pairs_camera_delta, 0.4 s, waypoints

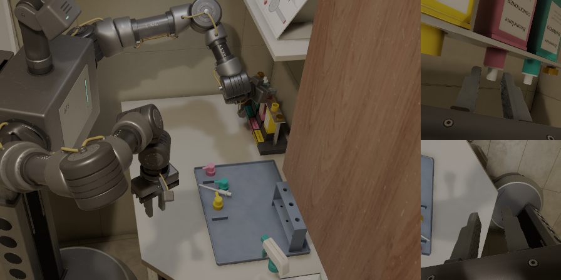R -139 174 1367, -6 74 67, -79 38 -49, 28. L 212 -182 1925, 67 -10 74, -66 -53 53, 27. Base. Camera 1327, 6 -74 -67

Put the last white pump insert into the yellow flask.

R: position x=-1 y=-1 z=+0 rotation rx=-0.1 ry=+0.0 rz=-0.1 | L: position x=+1 y=-15 z=-16 rotation rx=-0.1 ry=-0.1 rz=+0.0 | base forward=+0 left=+0 turn_left=+0.0
